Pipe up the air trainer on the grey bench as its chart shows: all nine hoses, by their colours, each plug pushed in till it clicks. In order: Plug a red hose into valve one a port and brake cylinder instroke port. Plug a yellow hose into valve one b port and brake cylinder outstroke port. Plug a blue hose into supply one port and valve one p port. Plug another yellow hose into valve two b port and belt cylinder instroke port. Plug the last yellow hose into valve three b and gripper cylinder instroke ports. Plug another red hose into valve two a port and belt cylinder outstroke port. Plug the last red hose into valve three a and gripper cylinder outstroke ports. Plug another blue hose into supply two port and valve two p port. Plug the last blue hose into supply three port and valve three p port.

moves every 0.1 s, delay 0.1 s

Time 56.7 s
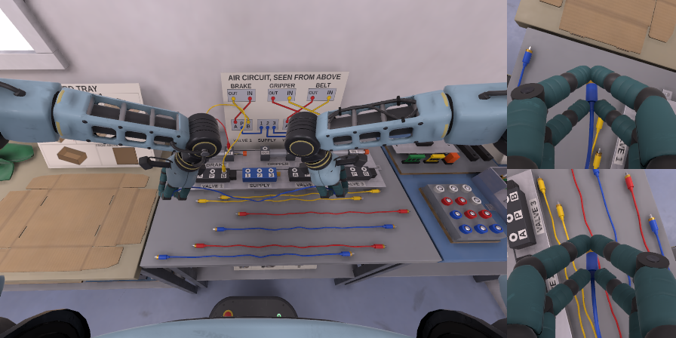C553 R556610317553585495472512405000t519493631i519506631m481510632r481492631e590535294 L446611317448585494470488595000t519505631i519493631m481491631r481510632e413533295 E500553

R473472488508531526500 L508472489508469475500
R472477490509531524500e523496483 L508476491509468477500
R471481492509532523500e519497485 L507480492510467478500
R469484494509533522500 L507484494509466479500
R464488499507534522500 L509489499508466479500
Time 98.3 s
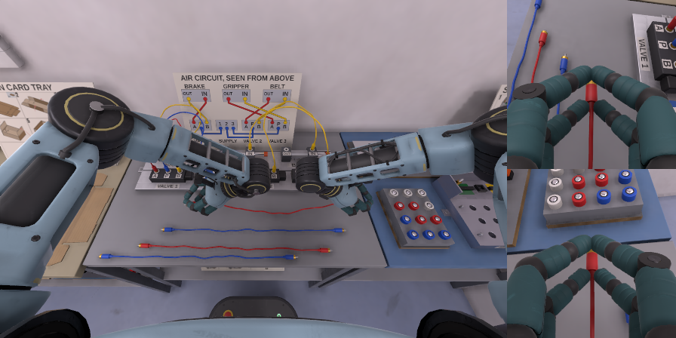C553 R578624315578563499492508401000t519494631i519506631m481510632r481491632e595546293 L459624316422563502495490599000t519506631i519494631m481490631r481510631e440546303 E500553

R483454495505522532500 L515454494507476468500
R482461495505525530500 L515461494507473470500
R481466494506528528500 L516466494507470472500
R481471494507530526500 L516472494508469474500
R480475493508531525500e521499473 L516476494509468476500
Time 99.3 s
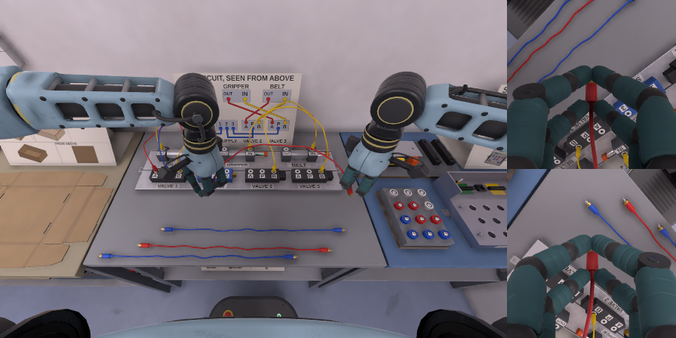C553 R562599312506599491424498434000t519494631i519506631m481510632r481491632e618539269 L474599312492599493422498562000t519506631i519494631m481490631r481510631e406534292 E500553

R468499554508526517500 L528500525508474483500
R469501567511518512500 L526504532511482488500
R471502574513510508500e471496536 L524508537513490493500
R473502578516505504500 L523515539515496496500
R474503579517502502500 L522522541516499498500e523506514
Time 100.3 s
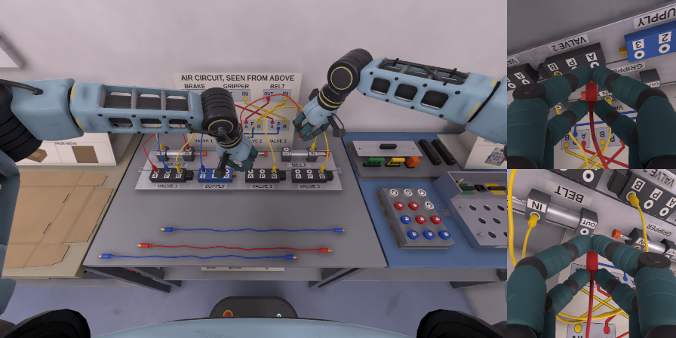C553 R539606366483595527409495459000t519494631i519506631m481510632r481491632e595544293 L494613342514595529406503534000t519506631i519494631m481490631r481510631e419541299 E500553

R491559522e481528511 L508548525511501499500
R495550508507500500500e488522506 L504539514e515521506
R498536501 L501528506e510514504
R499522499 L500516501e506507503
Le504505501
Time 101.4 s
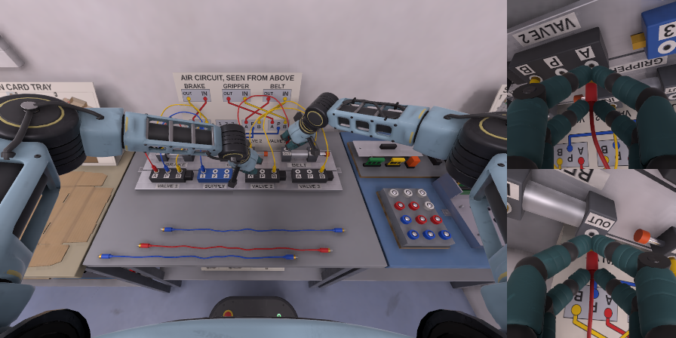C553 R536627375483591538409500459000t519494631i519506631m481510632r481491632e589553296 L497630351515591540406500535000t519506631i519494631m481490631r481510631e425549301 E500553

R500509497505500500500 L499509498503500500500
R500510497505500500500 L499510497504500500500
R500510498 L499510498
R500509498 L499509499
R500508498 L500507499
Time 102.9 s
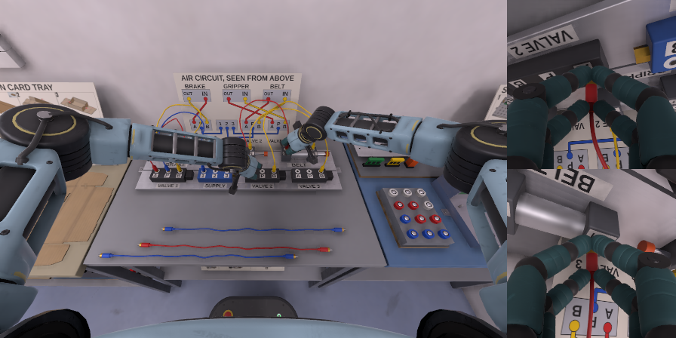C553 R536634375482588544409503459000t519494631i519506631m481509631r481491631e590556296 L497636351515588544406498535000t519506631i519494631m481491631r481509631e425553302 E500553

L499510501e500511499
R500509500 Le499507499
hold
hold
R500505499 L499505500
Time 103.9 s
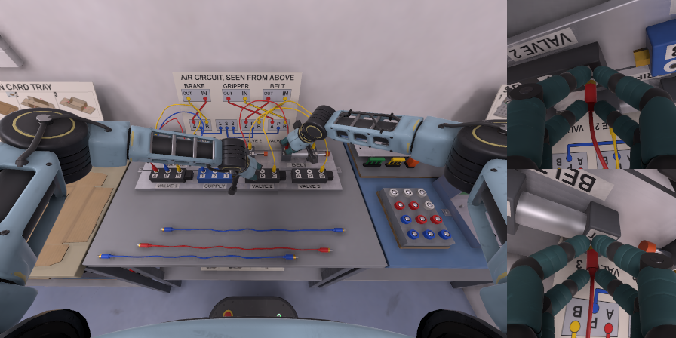C553 R536632375482588544409502459004t519489631i519510631m481512631r481490631e591555295 L496636349515589544406498535004t519511631i519490631m481488631r481511630e424554300 E500553

R505420479488491483500m500505500 L463464469488510517500t500504500
R507424471483486475500m500502500 L452466466483515525500i500498500r500502500
R508433463479483470500e478458504 L444470464479518530500
R510447453477482468500e476461503 L438474461477520532500
R511460443477482467500 L434478457476520533500
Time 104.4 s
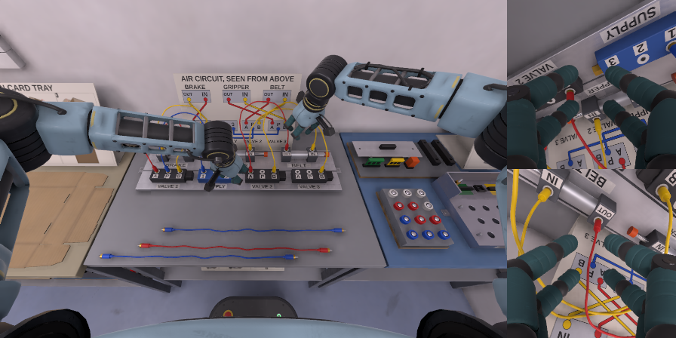C553 R539604367499596529417515447022t519480632i519519632m481519631r481481631e590539295 L481624339499596530414484549022t519519631i519481631m481480631r481519631e415543298 E500553

R512475434477483466500 L432484455476520534500e491480492
R513489427477483466500 L432489454476520534500e495484494
R514504423476483466500 L433495454476519534500e499490497
R513517420477483467500 L436500455477519534500e501494499
R512528420478484468500 L441506456478518532500
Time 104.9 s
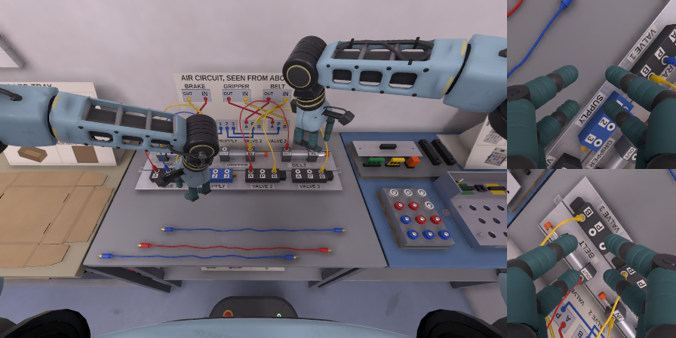C553 R544594341538592505443528423022t519480632i519519632m481519631r481481631e585528295 L454618321461592506443471576023t519520631i519481631m481480631r481520631e411535294 E500553

R511537421479485470500e469505511 L447510458479517531500
R510545425480485471500e461512514 L453515460480517530500
R509551428480486472500e454523516 L459520462481516528500
R507558432481486473500 L466525464481516528500
R505563437481487474500 L472530467481516527500
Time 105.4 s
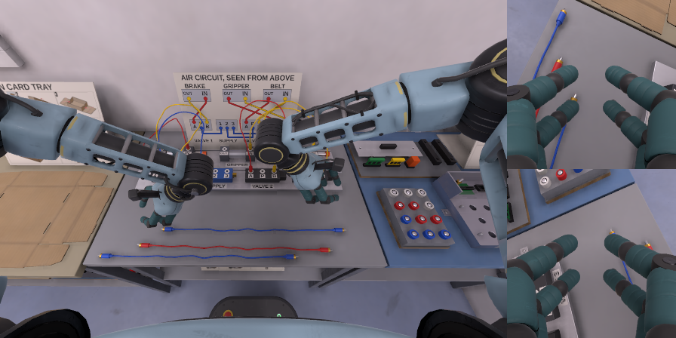C553 R549609311572569494472521406022t519480632i519519632m481519631r481481631e573531299 L432622305427568497475477594023t519520631i519481631m481480631r481520631e414537296 E500553

R502567447482487475500 L480535471482516526500
R500567457483487477500 L487538476483515524500
R499557470488490482500 L494535483488511519500
R499543482492493489500 L498528489492508512500
R500525491e482524493 L500518494496504506500
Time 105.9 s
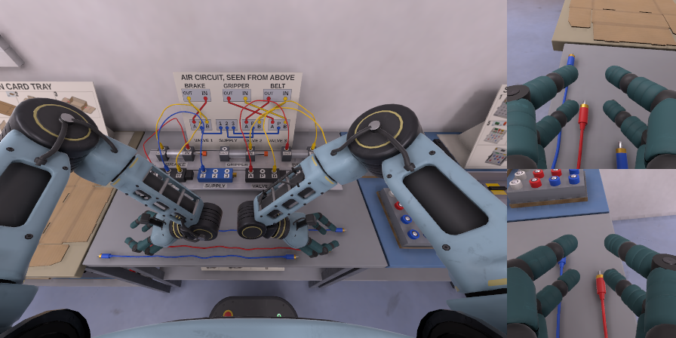C553 R550633291592539495494503400022t519480632i519519632m481519631r481481631e552557302 L423635294408539501500496600023t519520631i519481631m481480631r481520631e428553302 E500553

hold
hold
R500501499
hold
R500500499
Rt500504499i500496499m500496500r500504500 L501500499t500496500i500504500m500505500r500496500
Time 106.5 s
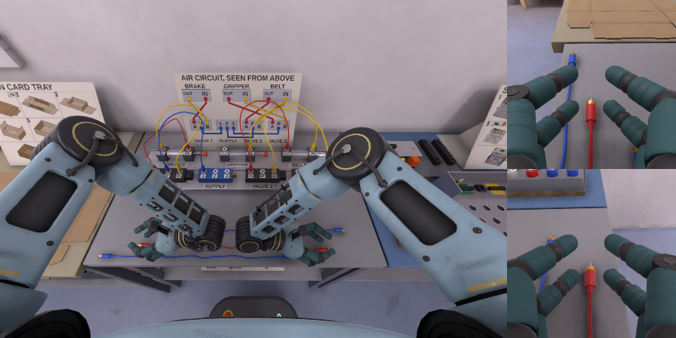C553 R550640289594534497497500400022t519480632i519519632m481519631r481481631e547563300 L423640293406534503503500600023t519520631i519481631m481480631r481520631e432559302 E500553

R500504499i500493498m500495499r500505499 L502503499
R500508500t500504500i500497500m500496500r500504500 L503508499t500499500i500502500m500501500r500499500
R500513500t500503499i500496499m500497499r500503499 L503514500t500496499i500507498m500505498r500494498
R501516500t500499500i500501500m500501500r500499500 L502518500t500500501i500501500m500500501r500499500
R501517500t500500501m500500501r500500501 L502518500t500497499i500505498m500505499r500495499
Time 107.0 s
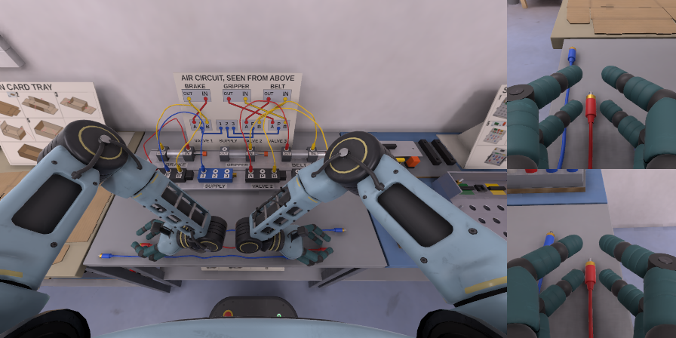C553 R550643289594534497497500400012t519485631i519514631m481515630r481485630e547565300 L424643293406534503503500600013t519515631i519486631m481485630r481515630e433561302 E500553

R501514500500499500500t500500501i500501501r500500501 L501515500t500497499i500505499m500505499r500495499
R500511499 L501511500t500499500i500499500m500500501r500501500e501509498
R500507499 L500507500t500501501i500497501m500498501e498507498
Lr500503501
hold
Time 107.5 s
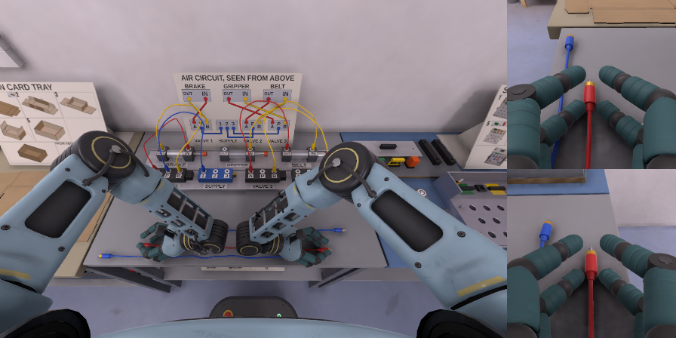C553 R550648289594534498497500400014t519485631i519515631m481515631r481485631e545569298 L424648294406534503503500600011t519514631i519487630m481486631r481514630e434566301 E500553

hold
Rt500506500i500494500m500494500r500506500 Lt500495500i500504500m500505500r500496500
hold
Rt500506500i500494500 Lt500494500i500504500r500496500
Rt500506499i500494499m500493499r500506499 Lt500495500i500504500m500506500r500496500
Rt500505500i500494500m500493499r500506500 Lt500495500i500504501m500506500r500496501
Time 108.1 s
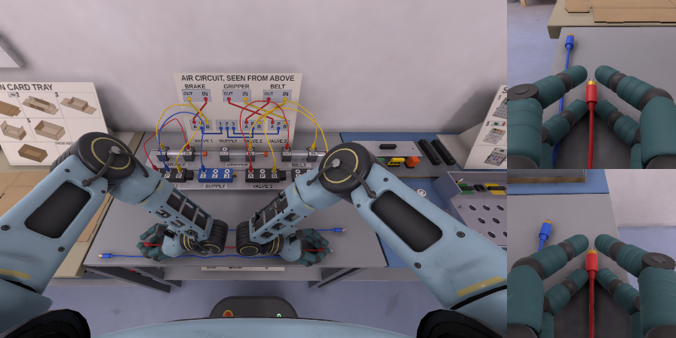C553 R550648289594534498498500400003t519491631i519510631m481512632r481489632e545570298 L424648294406534503503500600004t519510631i519489631m481489631r481512631e434566301 E500553

Rt500501499i500498499m500496498r500502499 Lt500496500i500504500m500501499r500501500
Rt500503498i500495497m500492496r500506497 Li500505500r500501500
Ri500495497 Lt500497499i500504498m500508497r500494498
Rt500503499i500496498m500493497 Lt500497498i500505497r500493498
Rt500503499i500495498m500492497r500506497 Lt500496498m500509498r500493498
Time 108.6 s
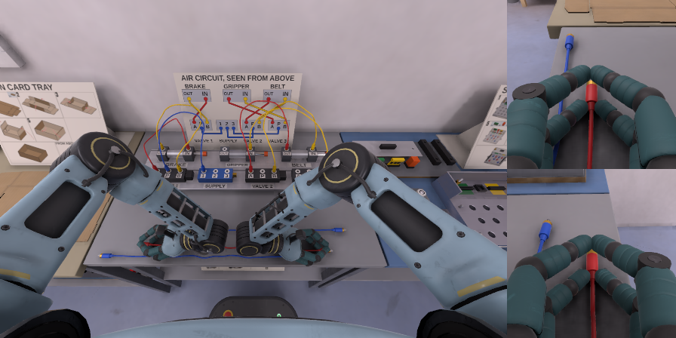C553 R550648289594534498498500400000t519494630i519507631m481511631r481491631e545570298 L424648294406534503503500600000t519506632i519492632m481489631r481511631e434566301 E500553

Lt500496498i500506497m500509497r500492497
hold
Rr500506498
hold
R501497500 L500497500
R501489500 L501489500
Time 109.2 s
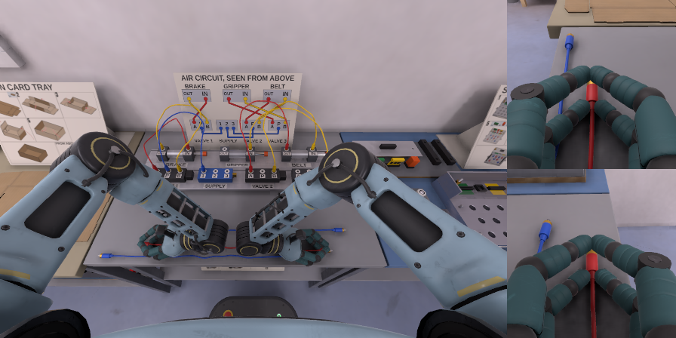C553 R550648289594534498498500400000t519494631i519507631m481510631r481491631e545570298 L424648294406534503503500600000t519505631i519493631m481491632r481510632e434566301 E500553

R500475499502500503500 L502475499502500496500
R497455498505501511500 L504455498505500488500
R494440498509502520500e534433515 L505440498508498480500
R491432501510505528500 L508433501509495472500
R490433505510508532500 L512433504509492467500
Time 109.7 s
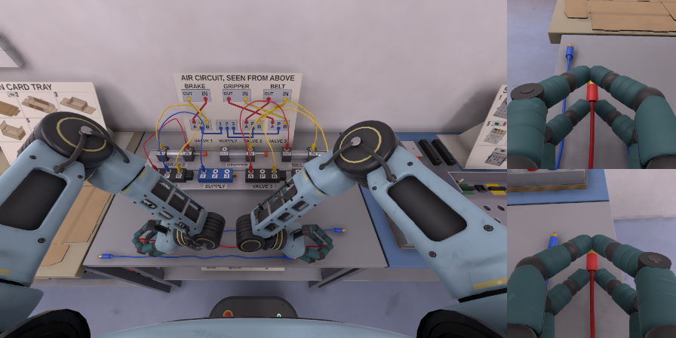C553 R549637289590544499497504400000t519494631i519507631m481510631r481491631e551558301 L425637294410544505503496600000t519505631i519493631m481492632r481510632e427554301 E500553

R488438510509512534500 L515438509508487465500
R489445515508517533500 L518445513507483465500
R489452518507521532500 L521452516507479467500
R491458520507524530500 L523458517507476469500e460483460
R492463521508527528500 L526464518507473471500
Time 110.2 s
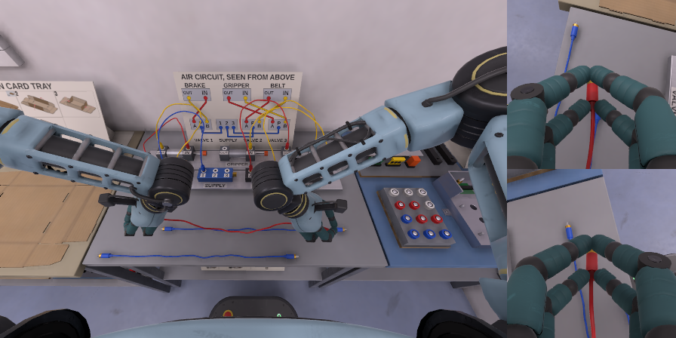C553 R544613294561579494476511404000t519494631i519507631m481510631r481491631e577533299 L431613298439580498481488597000t519505631i519493631m481492632r481510632e400531286 E500553

R492468521509529526500 L527469518507470473500
R493474520510530524500 L528474517508469475500
R493478519510531523500 L528478516509468477500
R494482518510532522500e535500475 L529482515510467478500
R495486520510533521500 L530486519509466479500
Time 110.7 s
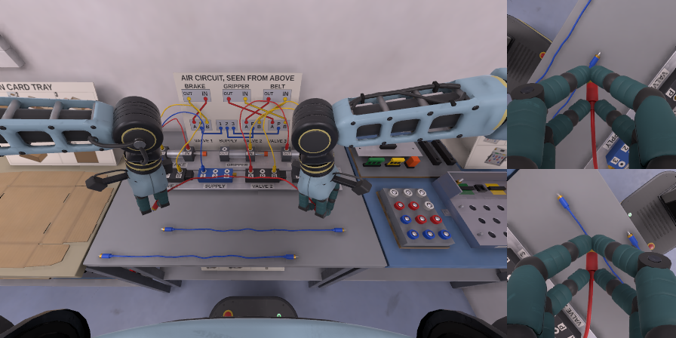C553 R540602302525596488438507422000t519494631i519507631m481510631r481491631e597529288 L443602304476596490441493580000t519505631i519493631m481492632r481510632e390530276 E500553

R495490524509534520500 L532490528507465480500
R496494529508533519500 L533494541506466480500
R499498536508529518500 L533498556507470482500
R504502540510523515500 L531501568510476485500e521500524
R508506541512514510500 L527502576513485490500e528499529
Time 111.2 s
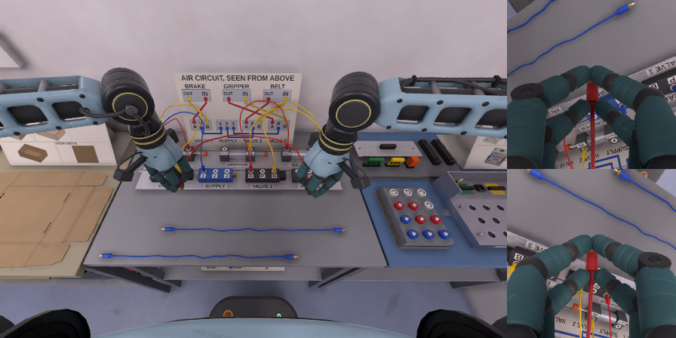C553 R537598313494600497410493457000t519494631i519507631m481510631r481491631e608532281 L456599318506600496411507545000t519505631i519493631m481492632r481510632e391531277 E500553

R510511541514507505500 L523502579515492494500e533499531
R511517540516503502500 L521502580516497497500
R510525541517501500500e499508504 L519506581518499499500
R509532542518500500500e496510507 L518515579519500500500
R509539543518499499500 L516528574519500500500
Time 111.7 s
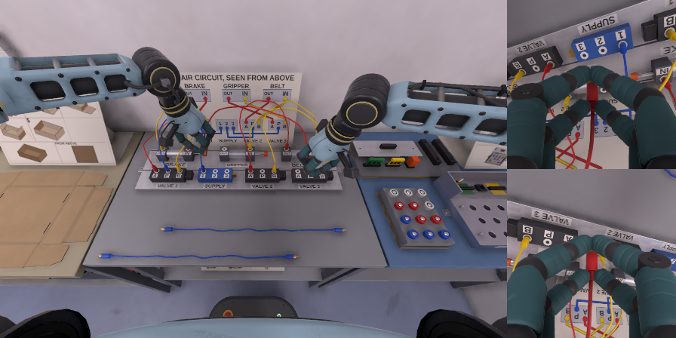C553 R540603330485598516406491468000t519494631i519507631m481510631r481491631e611536279 L466599349515598515406509534000t519505631i519493631m481492632r481510632e404531289 E500553

R508545544518499499500 L515542565519500500500
R507549540517499499500 L512554551518500500500
R504550530 L508560532514501501500
R502545518508499500500 L504557514
R500533508 L501544503
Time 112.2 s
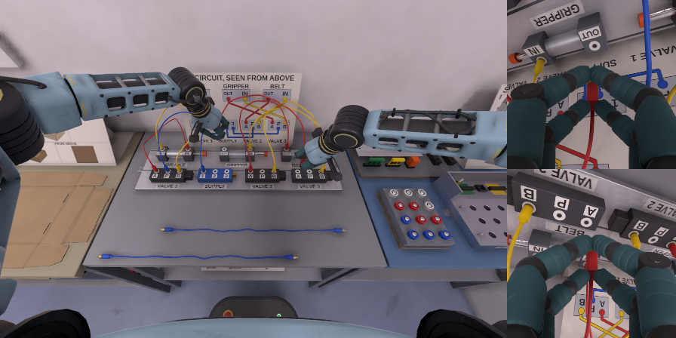C553 R543621347486592536406499467000t519494631i519507631m481510631r481491631e607543283 L472615374515592536406502535000t519505631i519493631m481492632r481510632e417541298 E500553

R499522502 L499530499503500500500
hold
hold
hold
hold
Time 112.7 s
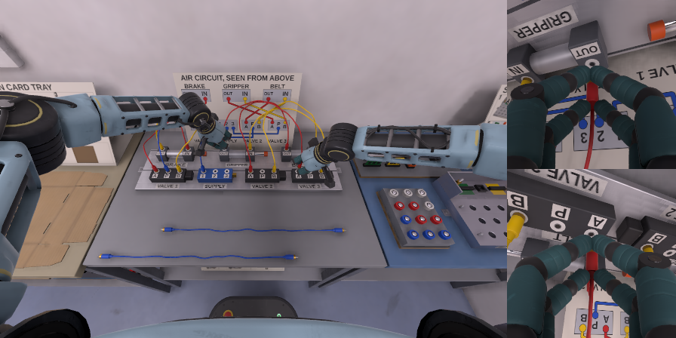C553 R543630350485591540406499466000t519494631i519507631m481510631r481491631e606547285 L472628376515591539406500535000t519505631i519493631m481492632r481510632e419547299 E500553

hold
R500503499502500499500 L500503498501500499500
R500507499504500499500 L500506497502500498500
R500510499506500500500e499504501 L499509497503500497500
R500511499506500500500 L499510497
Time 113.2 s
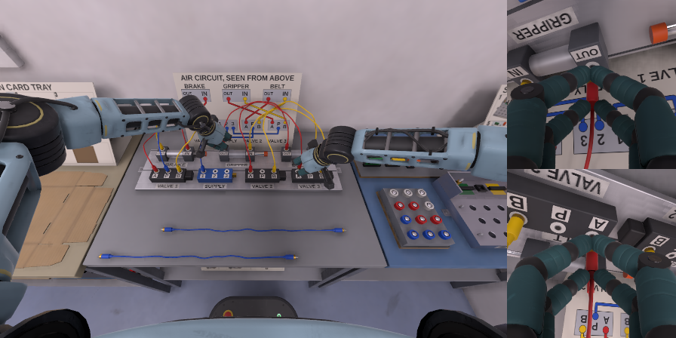C553 R543631350486590542406501466000t519494631i519507631m481510631r481491631e606548285 L472629376516590541406501535000t519505631i519493631m481492632r481510632e419548299 E500553

R499511498505500500500 L499510498502500498500
R500510498 L499509498
R500508499 L499508498
R500506499 L499506499
hold
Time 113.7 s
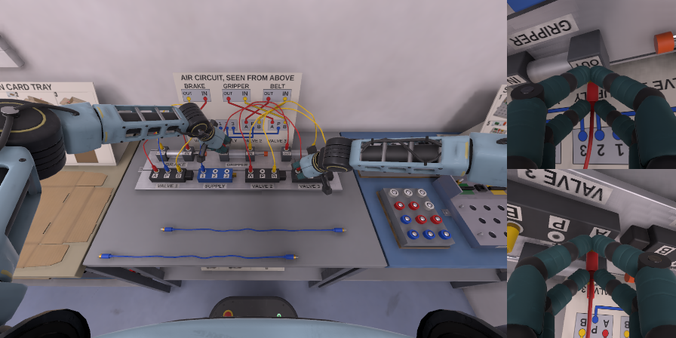C553 R543635350486587546406503466000t519494631i519507631m481509631r481491631e606550285 L472632375518589543406502535000t519505631i519493631m481492632r481510631e418550299 E500553

hold
R500503500 L500503499
hold
hold
hold
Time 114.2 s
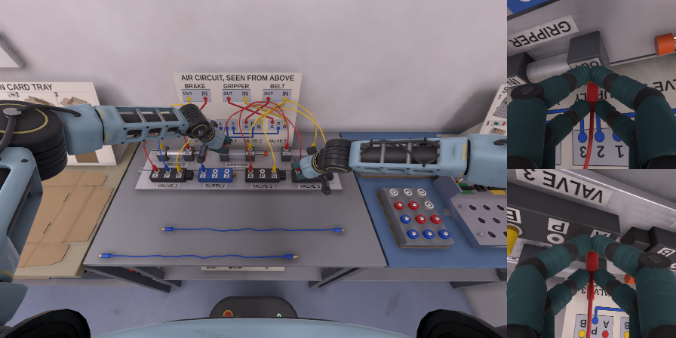C553 R543636350486587547406503466000t519494631i519507631m481509631r481491631e605550286 L472633376518588543406502535000t519505631i519493631m481492632r481510631e418550299 E500553

R500504499 L500504499
R500506499 L500506499
R500507499 L500508499
R500509500 L500509499
R500510500m500494498 L499510499
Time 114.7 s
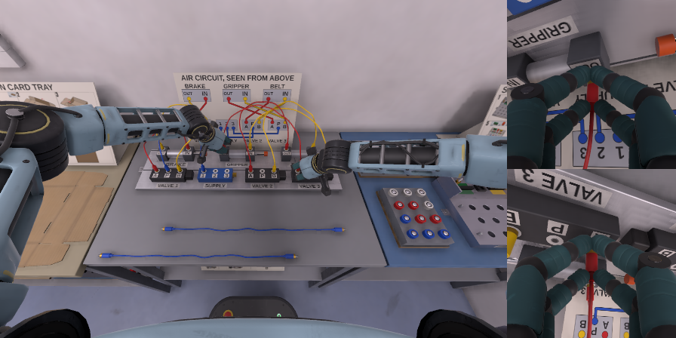C553 R543636351486587547406503466000t519494631i519507631m481509631r481491631e605551286 L472633376518588543406502535000t519505631i519493631m481492632r481510631e418551300 E500553

R500511500 L499511499
L500511500
hold
hold
hold
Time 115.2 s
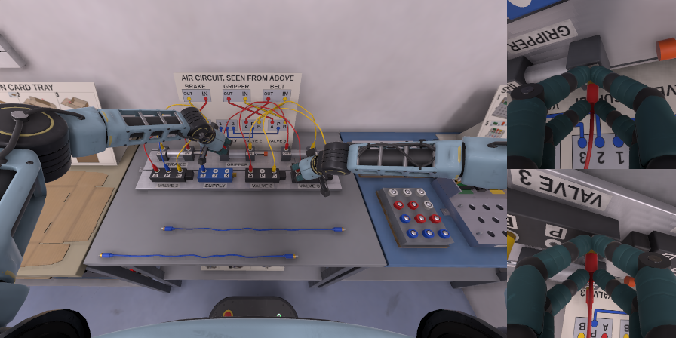C553 R543638351486587548406503466000t519494631i519507631m481509631r481490631e605552287 L472635377518588544406502535000t519505631i519493631m481492631r481510631e419552300 E500553

R501502499 L500498499i500505498m500507497
R501496497t500499500i500500499m500498499r500503499 L499488499t500501499i500501499m500503498r500497499e498490500
R503486492t500492500i500507500m500505500r500496499 L499467498t500509500i500494500m500495500r500504500e493479497
R506476486498499498500t500487500i500512500m500510500r500491500 L497445496498501502500t500514500i500489500m500490500r500509500e489468494
R510467479494496492500m500510500r500490500 L493427490495505508500i500489501m500489500
R514465473489491484500m500507500 L489421484489510516500
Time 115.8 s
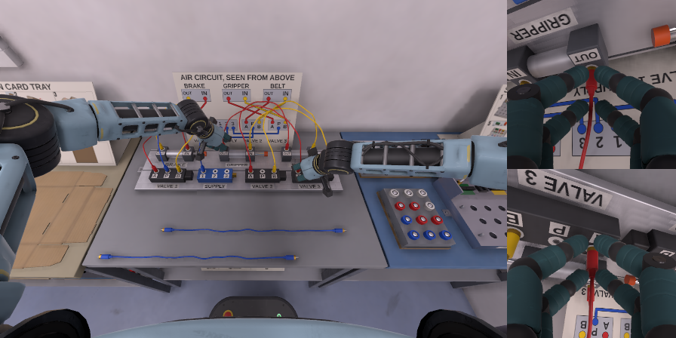C554 R544634348486588546406503466008t519487631i519512631m481513631r481487631e607549283 L471627375517589542406502535008t519512631i519488631m481488631r481513631e416546297 E500553

R516467470483486477500i500504500 L484425478484515523500i500496500m500496500
R517470470479483472500r500499500 L481434472480518528500
R518474468477482469500e478471514 L477446464478519531500
R518478467476481468500e473473517 L474458457477520532500
R518483465476481467500 L471472449477520533500
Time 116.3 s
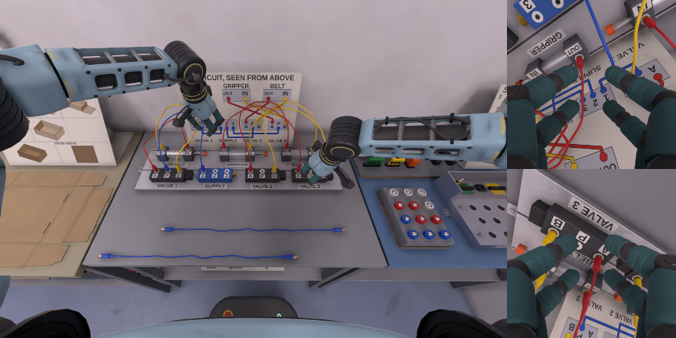C553 R551622337507596527417520448022t519481631i519519631m481520631r481480631e606539284 L465600367496597523417484553022t519519631i519480631m481480631r481519631e418531296 E500553

R518487465476481467500 L470485443477520533500
R517493465476481467500 L469500438477520533500
R516499466476482467500 L468512435477519534500
R514505466477482467500 L469525433478519533500
R512511466478482468500 L470536433478519533500e514506507
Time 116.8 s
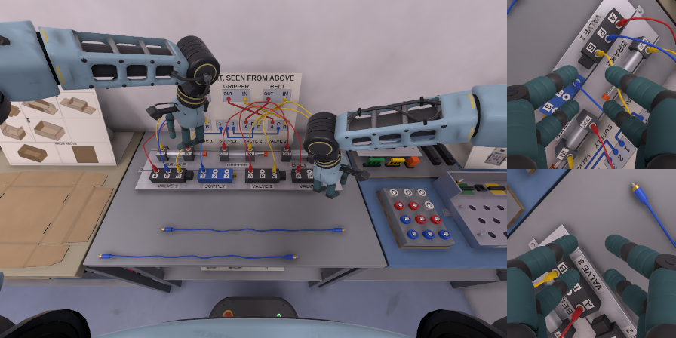C553 R559618323545589504446530422023t519481631i519520631m481520631r481480631e594533291 L452595345457590502446472579022t519519631i519480631m481480631r481519631e420524295 E500553

R510516467478482469500 L473545434479518531500e521515512
R508521469479483470500 L476553436479517530500e528524516
R506526472480484471500 L481560440480517529500e537539520
R504531474481484473500 L485565445480517528500
R502537477481485474500 L490568454481516527500
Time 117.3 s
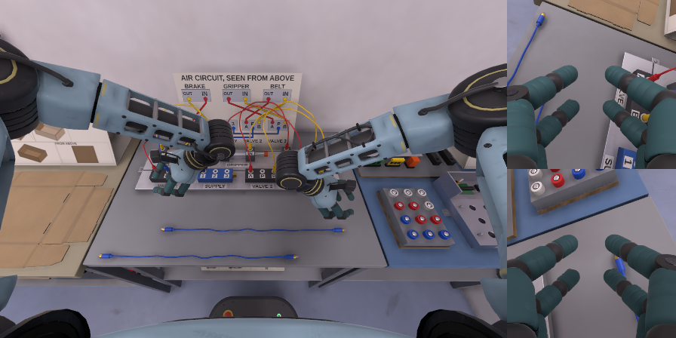C553 R564626310580559495481518403023t519481631i519520631m481520631r481480631e573543301 L440616317420560496482483597022t519519631i519480631m481480631r481519631e432535301 E500553

R500540481483486476500 L494567463483515524500
R499536487487489482500 L498557475488512518500
R499528492492492488500 L500542485492508511500
R499517495 L500525492
hold
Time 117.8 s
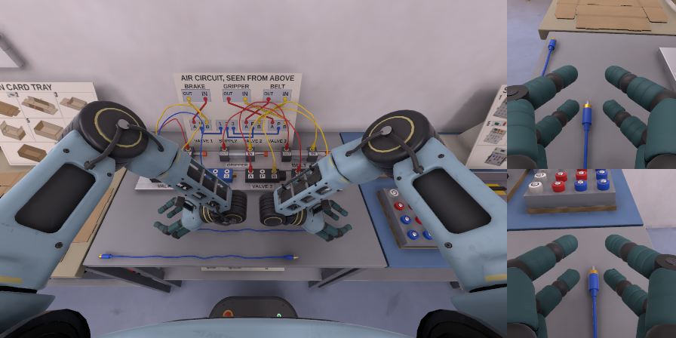C553 R564638304594535499499502400023t519481631i519520631m481520631r481480631e560558302 L438637306406535501500499600023t519519631i519480631m481480631r481519631e446555303 E500553

L500504498
R500501499
hold
hold
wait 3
R501500499
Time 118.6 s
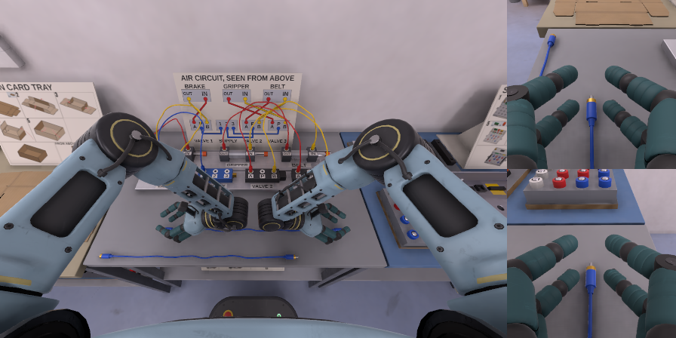C553 R564640304594534501501501400023t519481631i519520631m481520631r481480631e558561302 L438640305406534502502500600023t519519631i519480631m481480631r481519631e447558303 E500553

hold
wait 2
R500503500500501500500t500504500i500496500m500496500r500505500e495500500 L500503500t500496500i500505500m500505500r500496500
R499507500e495504499 L501508500t500497499i500505498m500506498r500494498
R499512500500501501500m500496500r500504500 L501514500t500497500i500504500m500504500r500496500
R499516500500501501500t500502500i500496499m500495499r500505499 L501518499t500498500i500504499m500504499r500496499
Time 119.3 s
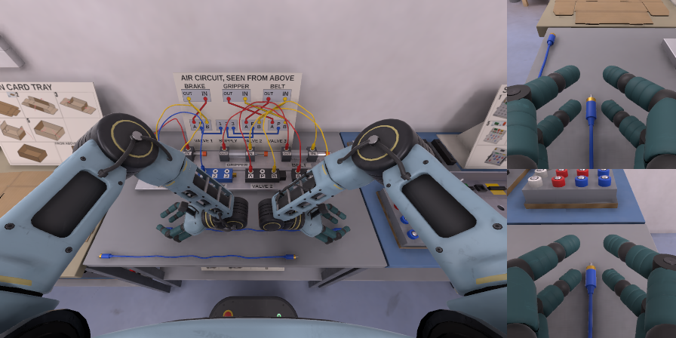C553 R564641304594534500500500400017t519483631i519517631m481517631r481483631e558561302 L438641305406534502502500600017t519517631i519483631m481483631r481517631e447558303 E500553

R500516499t500499500i500501500m500501500r500501500 L501518499i500501501m500500501r500500501
R500514499t500503500i500496499m500496499r500505499 L501515499500500500500t500498499i500503499m500504499r500496499
R500510499t500500501i500500501m500501501r500499501 L500511499t500500501i500499501m500499501r500501501e500512497
R500506499500500500500 L500507499m500499500e499509498
Rt500499500m500501501 Lt500501501
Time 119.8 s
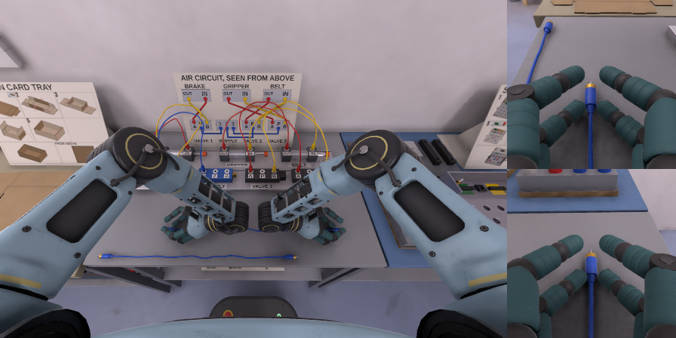C553 R564647304594534499499500400012t519486631i519514630m481514630r481488630e556566301 L438647306406534501502500600012t519514630i519486630m481487631r481513630e449564301 E500553

Rr500498500 Lr500501500
Lr500501500
R500500500t500505500i500495500m500495500r500506500 Lt500494500i500505500m500504500r500495500
Rr500505500
Rt500505500i500495500m500494500r500505500 Lt500494500i500505500m500504500
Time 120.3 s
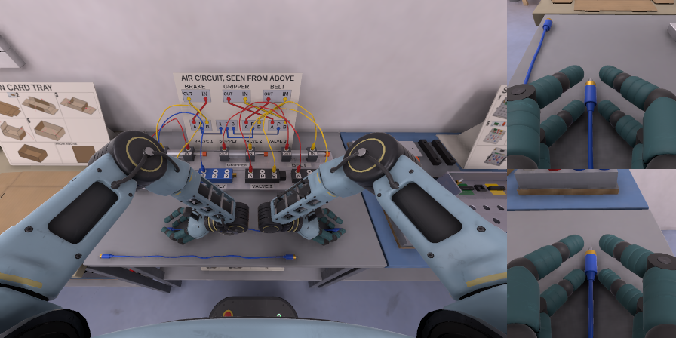C553 R564648304594534499499500400010t519487631i519513631m481513631r481487631e556567301 L438648306406534501502500600009t519513632i519487631m481487631r481513631e448566301 E500553

Rt500505500i500495500m500494500r500506500 Lt500494500i500505500m500505500r500494500
Rt500505500i500495500m500494500 Lt500494499i500505500r500493499
R500500499t500505500i500495500m500498499r500501499 Li500505500m500499500r500498499
Rt500501499i500497498m500494497r500506497 Li500504498m500504498r500494497
Rt500502498i500495497m500492496r500508496 Lt500497498i500504497m500505497r500493496
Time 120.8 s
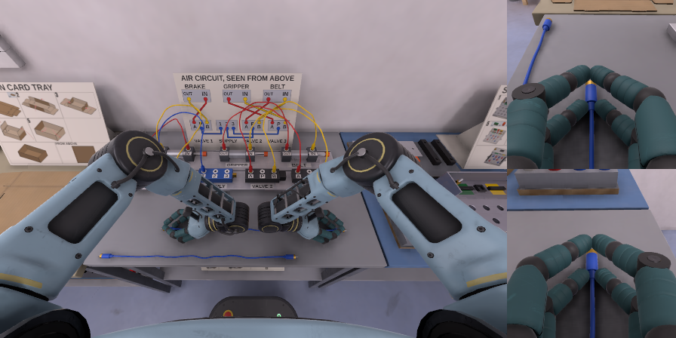C553 R564648304594534499499500400000t519494631i519508632m481511632r481490632e556567301 L438648306406534502502500600000t519506631i519492632m481489631r481511632e449565301 E500553

Rt500501498i500496497r500507497 Lt500496498i500505497m500507498r500492497
Rt500503499i500495498m500491497r500508497
Rt500503499 Lt500497499
Li500506498r500492497
hold
R500499499 L500499498t500496499
R500492499 L500492498
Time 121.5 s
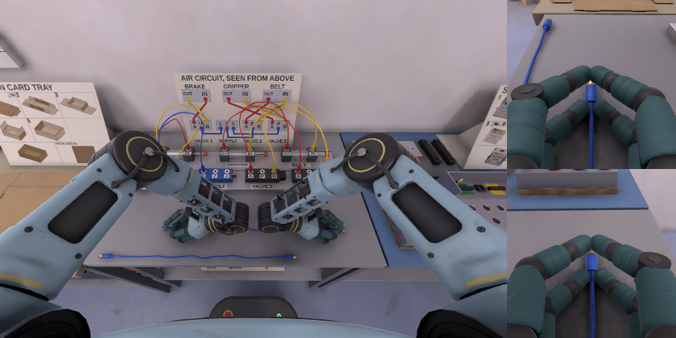C553 R564648304594534499499500400000t519494630i519506630m481510632r481491631e556567301 L438648306406534502502500600000t519505631i519493631m481490631r481510631e448565301 E500553

R500481499500500501500 L500482499501500499500
R498462499504500508500 L502463499504500492500m500507497
R496446498507501516500e533440507 L504446498507499484500r500492497
R492436498509503525500 L507435498509497475500
R490433499510507531500 L510433499509493469500
